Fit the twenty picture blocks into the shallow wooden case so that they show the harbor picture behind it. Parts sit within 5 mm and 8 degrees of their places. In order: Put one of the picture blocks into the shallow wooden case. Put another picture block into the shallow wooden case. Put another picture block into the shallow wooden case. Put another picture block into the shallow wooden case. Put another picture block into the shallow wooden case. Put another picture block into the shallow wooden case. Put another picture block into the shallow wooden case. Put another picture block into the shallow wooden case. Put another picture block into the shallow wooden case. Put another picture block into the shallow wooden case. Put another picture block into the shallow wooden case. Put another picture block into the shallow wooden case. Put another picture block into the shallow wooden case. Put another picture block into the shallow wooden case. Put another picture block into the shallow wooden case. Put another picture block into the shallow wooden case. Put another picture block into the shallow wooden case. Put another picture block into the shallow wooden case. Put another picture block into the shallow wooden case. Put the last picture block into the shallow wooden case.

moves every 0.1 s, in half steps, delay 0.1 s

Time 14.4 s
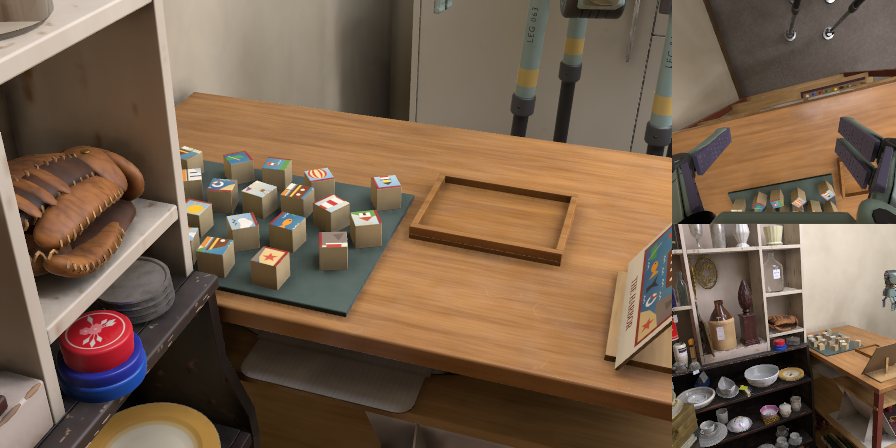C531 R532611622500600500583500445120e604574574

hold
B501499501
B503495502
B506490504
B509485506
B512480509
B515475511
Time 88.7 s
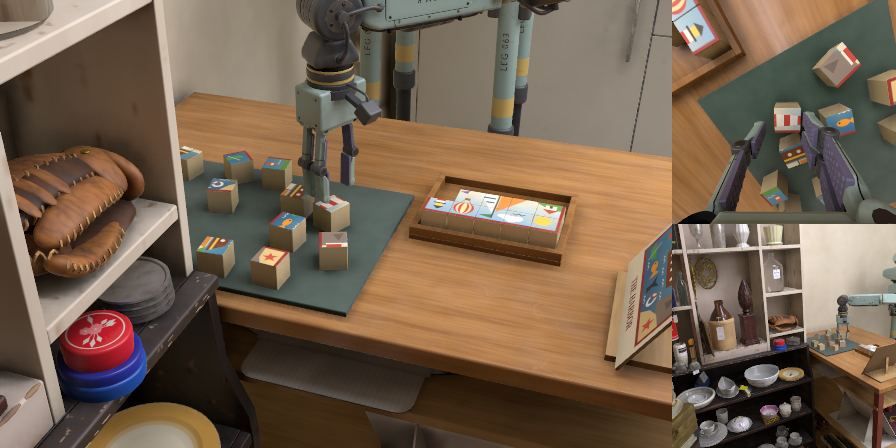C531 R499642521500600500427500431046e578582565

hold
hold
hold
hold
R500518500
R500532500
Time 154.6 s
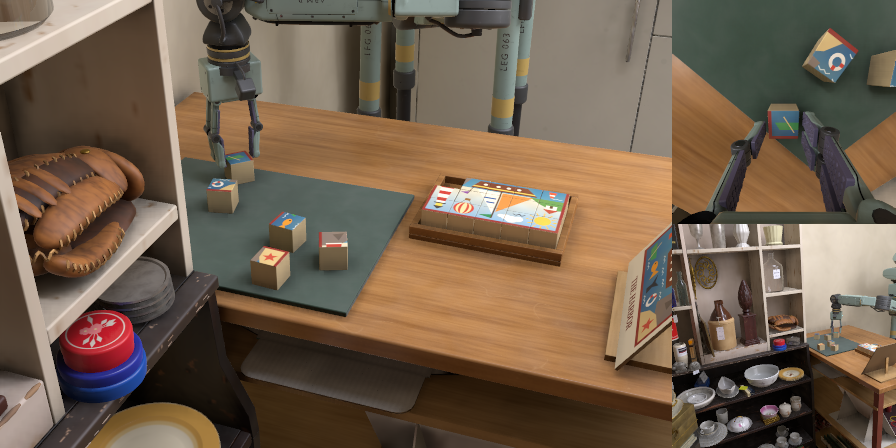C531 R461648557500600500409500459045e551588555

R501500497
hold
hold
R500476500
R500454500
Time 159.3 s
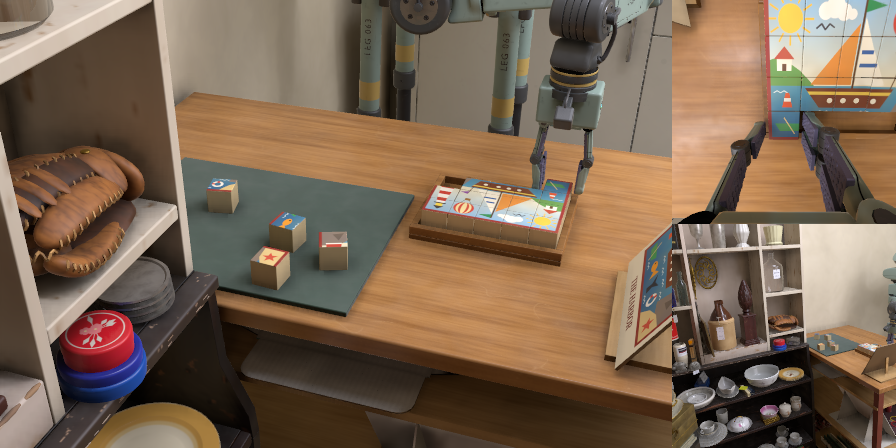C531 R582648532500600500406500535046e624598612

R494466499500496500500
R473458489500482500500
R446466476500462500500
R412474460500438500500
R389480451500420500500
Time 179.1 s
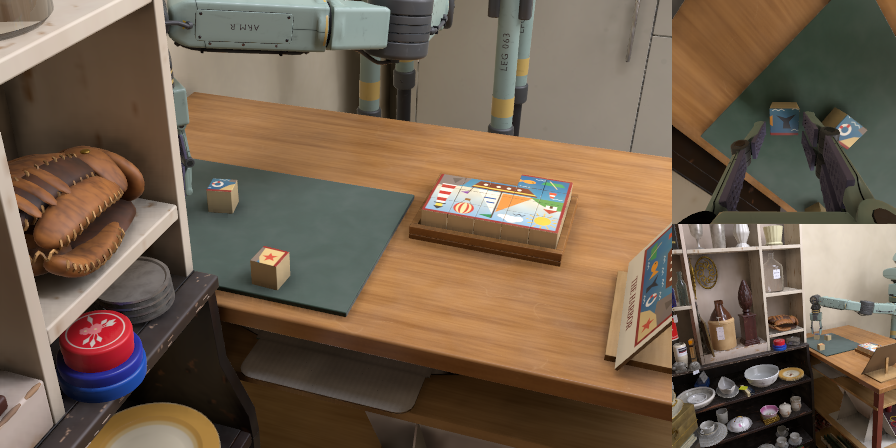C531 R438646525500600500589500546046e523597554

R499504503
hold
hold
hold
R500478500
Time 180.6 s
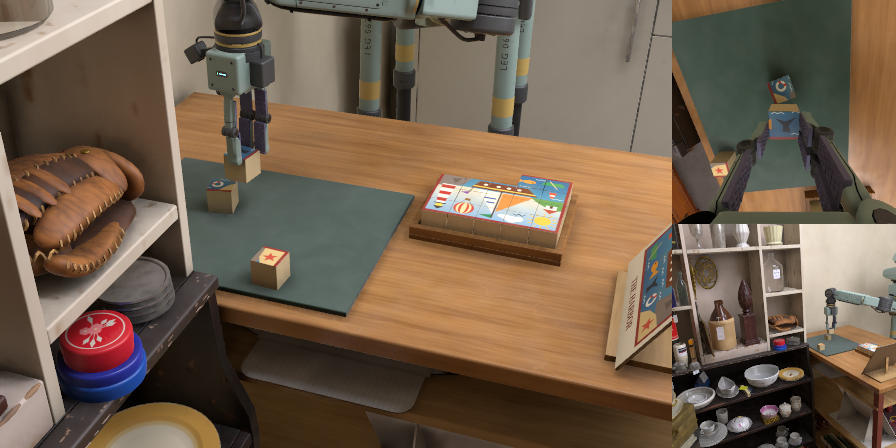C531 R468633530499600499547502588037e554589555

R636500518503422498500
R634502518502422499500
R638502517502420499500
R638504517502420499500
R636506518503422501500
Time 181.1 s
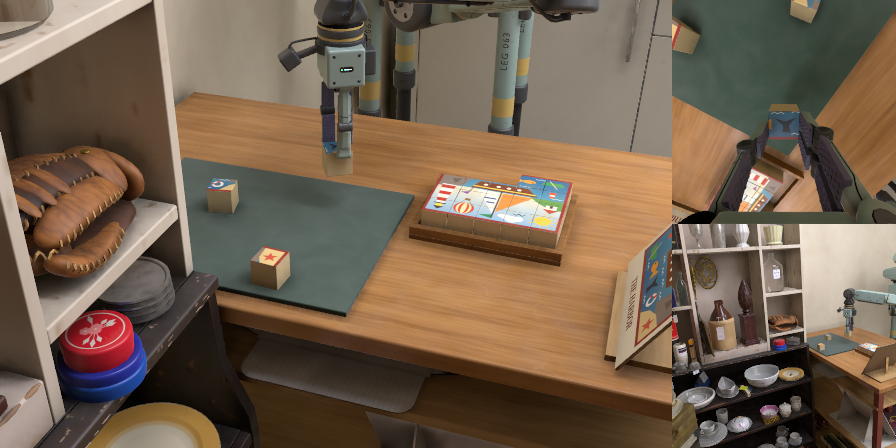C531 R506633534499600499473501596037e585586568

R634508518502422499500
R634510518502422499500
R634510518502424499500
R634512518502428499500
R620510515500444500500
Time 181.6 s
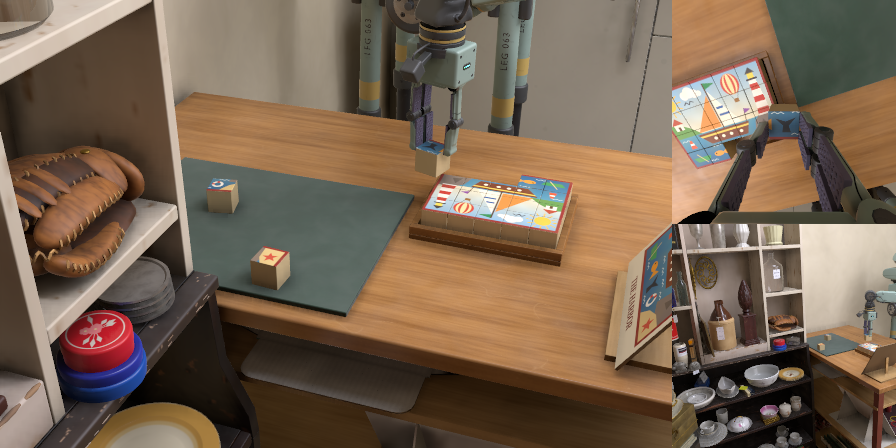C531 R537635539499600499422500562037e610585592

R601510513500460500500
R570506509502478499500
R537504505502492499500
R513502501
hold
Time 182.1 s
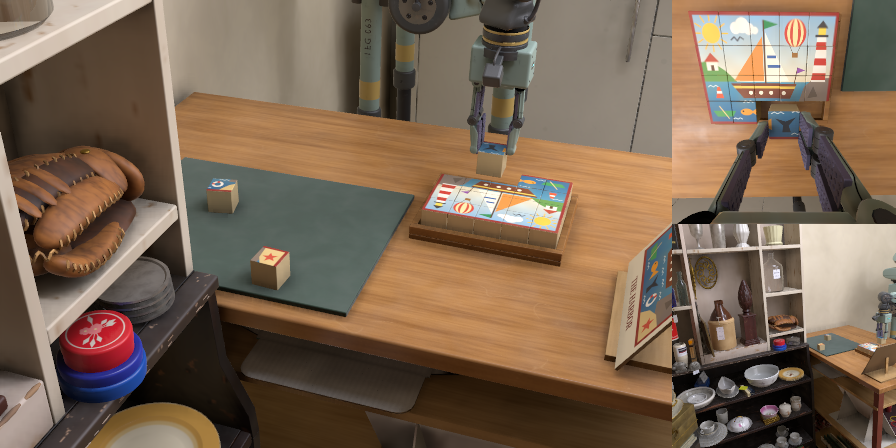C531 R559637542499600500406499535037e620586608

hold
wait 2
R498520497
R497538495
R498546497499498498500
R499540498
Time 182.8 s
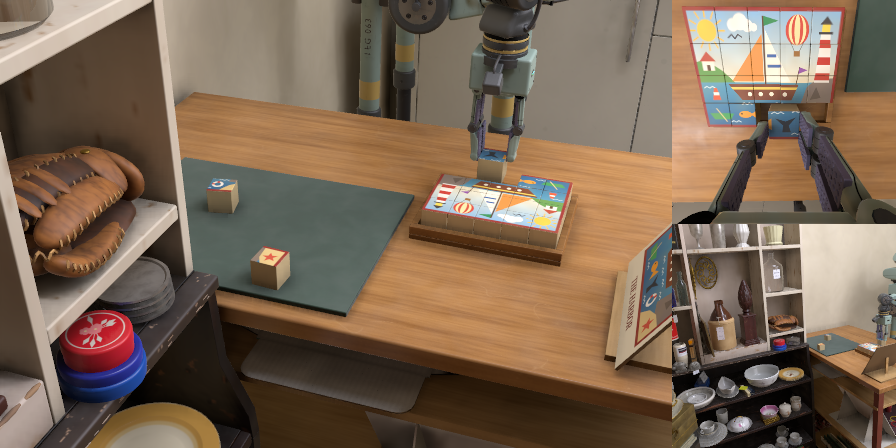C531 R559641541499600500406499535037e620588608

R500530500500500500500
R500520500
R500510500
R500504500500500500517
hold
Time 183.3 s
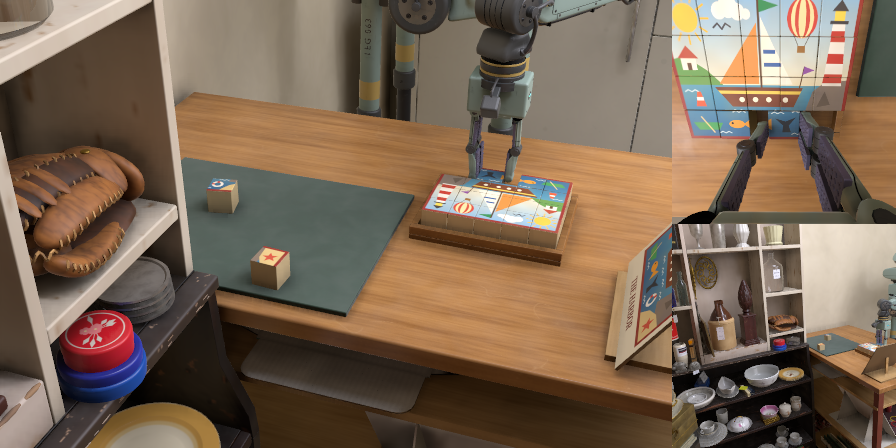C531 R559648541500600500406500534037e621591607

hold
hold
hold
hold
R500500500498500497500
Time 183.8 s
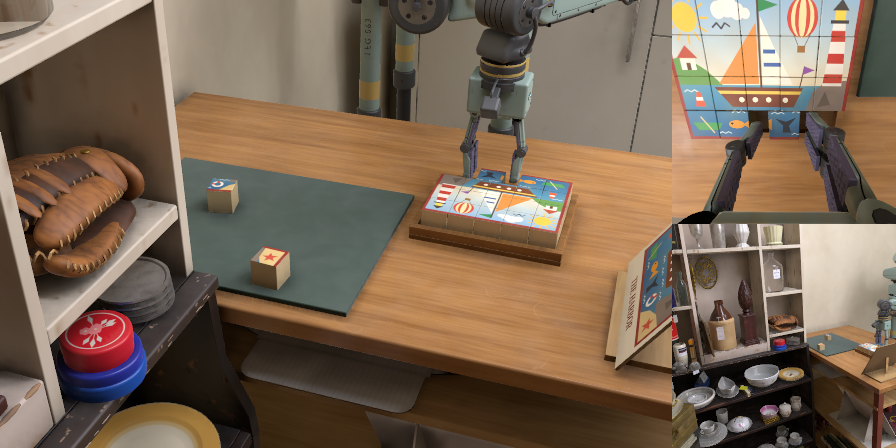C531 R559648541500600500406500534054e621591607

R497496499490500478500
R496494501484500458500e469446470
R498498501483500452500
R511506498485500459500
R523506492491500475500
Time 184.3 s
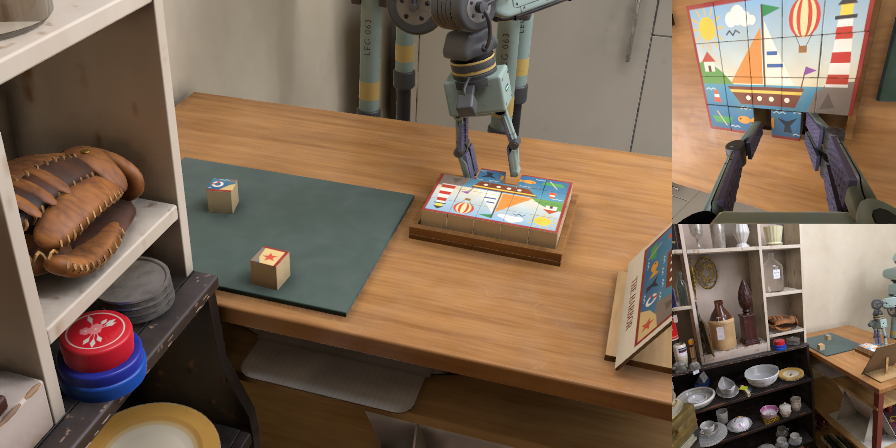C531 R559648541527596490410529533054e615583603

R531502489
R527500490
R517500494
hold
hold
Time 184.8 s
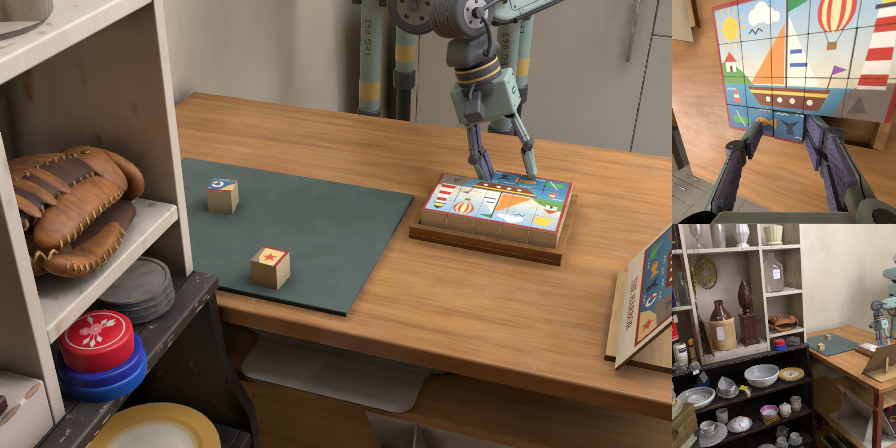C531 R565649539534593487412536532054e614580603

hold
R500482500502500506500
R496464501504500514500
R483460499508500519500
R465470497510498522492
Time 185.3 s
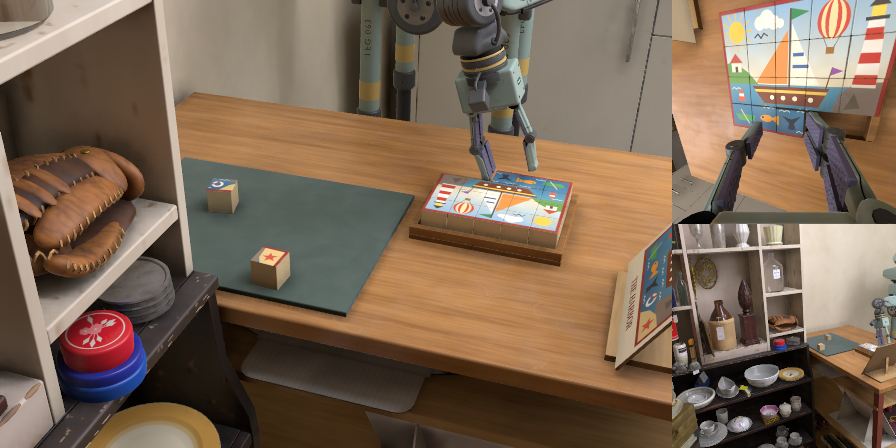C531 R564644539528596489410530533054e615580605

R431480493510496527500
R398482490509494528500
R379486491508492526500
R375488491507492522500
R377490492505492516500
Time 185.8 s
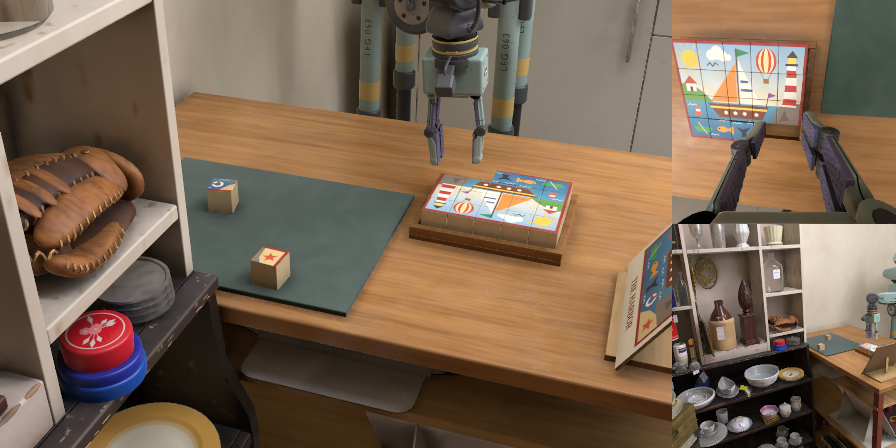C531 R542639537506600498405507530046e611582595

R372492490502492511500
R375496491501492504500e425500422
R371498493499492503500e415518414
R373504492500492500500e410516420
R373506492500492500500e401502433
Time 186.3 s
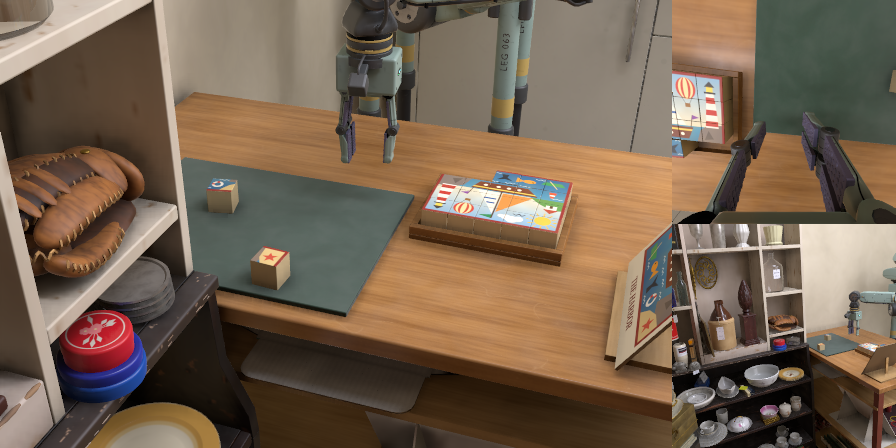C531 R509637535500600500403500523046e593582575

R370508492498492501500e395496442
R375512491498492501500
R373514492498492501500
R376516493498492501500
R387516492498494501500
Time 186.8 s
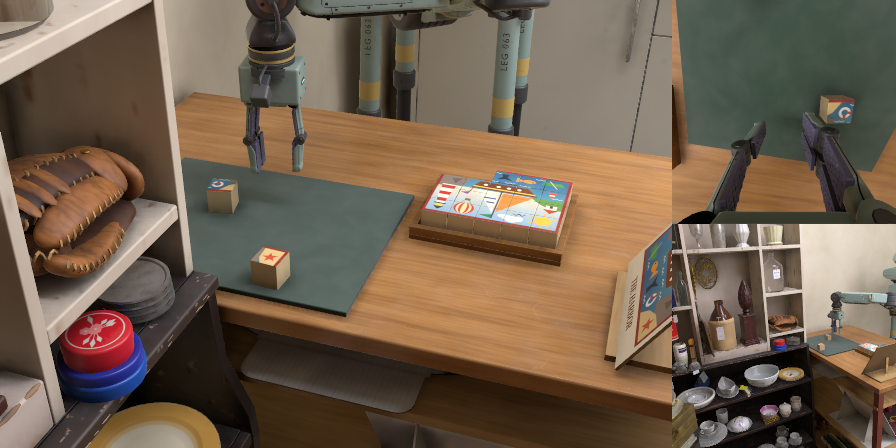C531 R476640533501600500401501515046e565582560

R404516491498496501500
R436510494
R466506496
R489502498
hold
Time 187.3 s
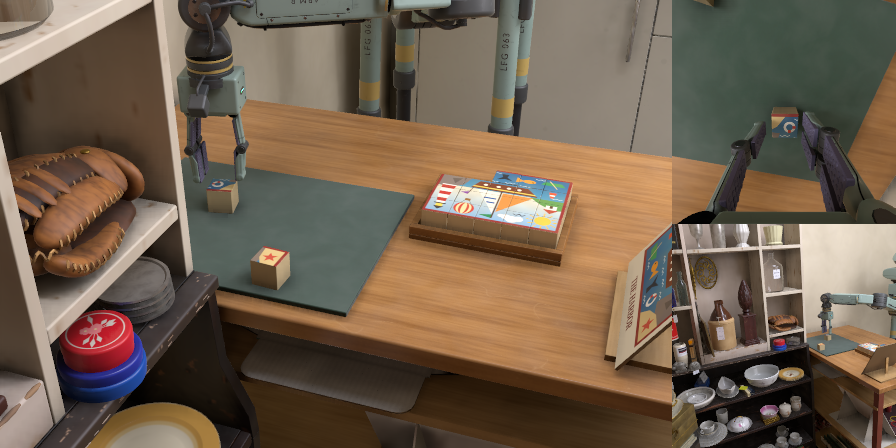C531 R458643532501600500401501513046e545584556

hold
hold
hold
R501516502
R501532502
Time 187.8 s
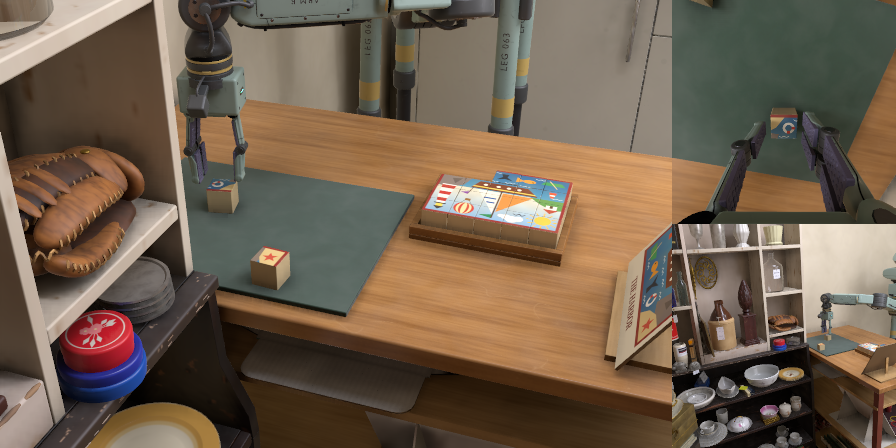C531 R458643532500600500401500513046e545584556

R501530502
R500516500500502500486
hold
R499502498
hold
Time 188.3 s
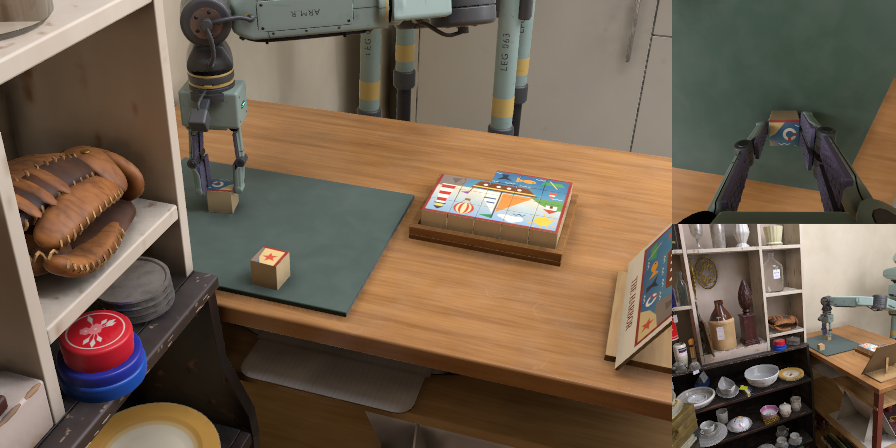C531 R458648532500600500401500514038e545587555

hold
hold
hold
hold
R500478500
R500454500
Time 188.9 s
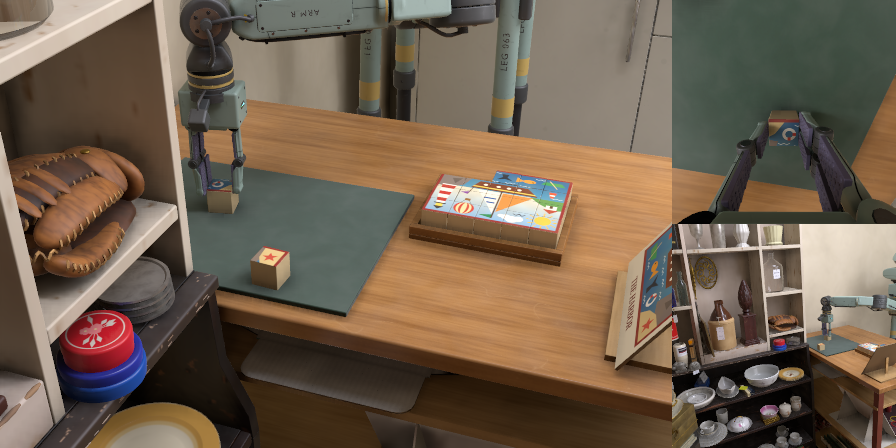C531 R458648532500600500401500514037e545587555

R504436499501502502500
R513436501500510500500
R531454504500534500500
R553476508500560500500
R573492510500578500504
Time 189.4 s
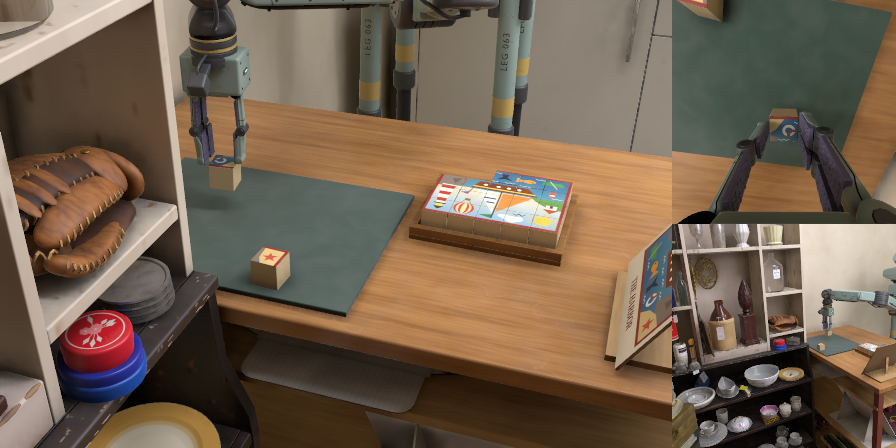C531 R460635532500600500403500524038e547581557

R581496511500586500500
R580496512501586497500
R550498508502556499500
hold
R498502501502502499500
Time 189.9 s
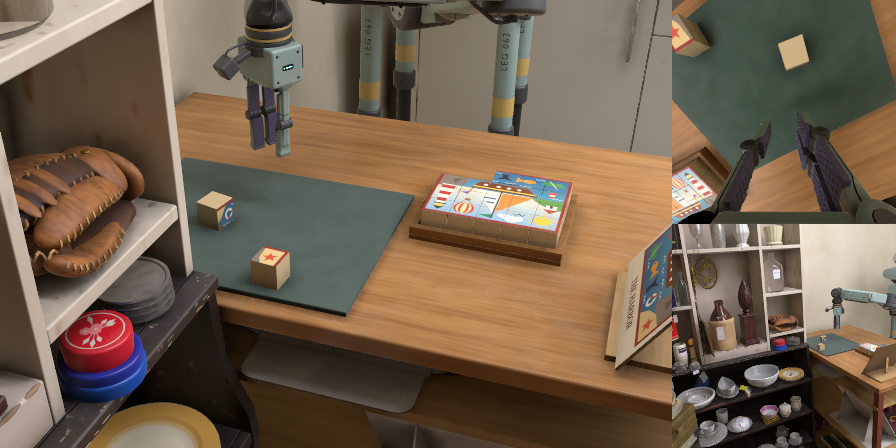C531 R478633535499600499438500579032e565584559

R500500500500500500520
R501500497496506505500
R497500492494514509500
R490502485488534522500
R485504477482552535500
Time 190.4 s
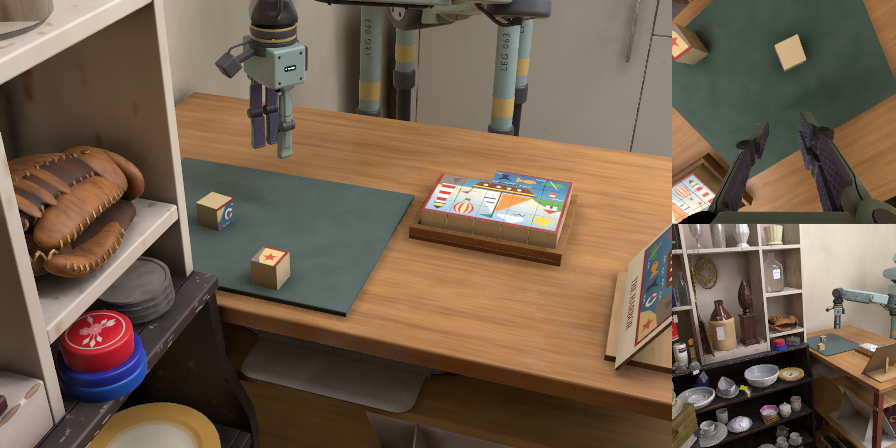C531 R478633534496600498443500582042e567586559

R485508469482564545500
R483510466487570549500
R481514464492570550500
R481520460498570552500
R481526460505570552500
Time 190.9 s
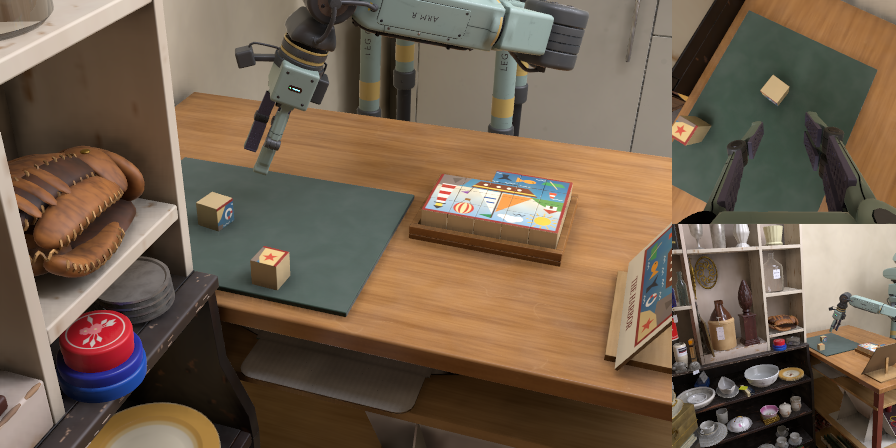C531 R474635527457590499495499600052e580607561

R478530459509568551500
R478530462510556541500
R479526468509542528500
R484518479505524516500
R491510489502510506500
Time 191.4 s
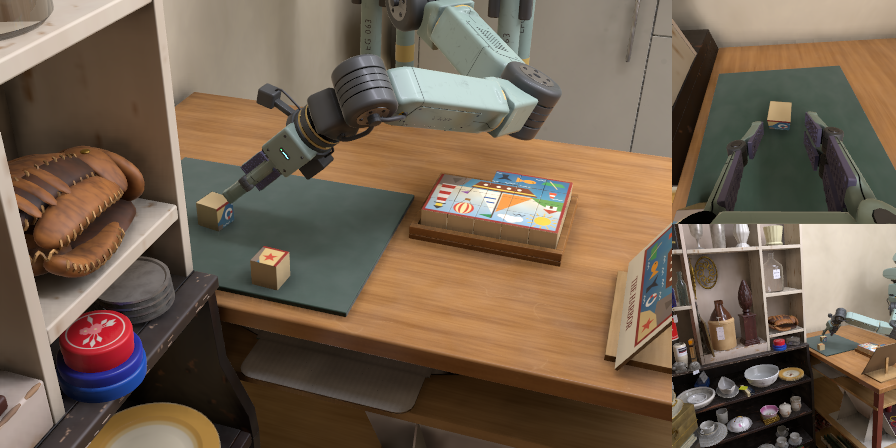C531 R469642517434568532544500590052e569629557

R497504495
R499500498500500500500
R500500500
hold
hold
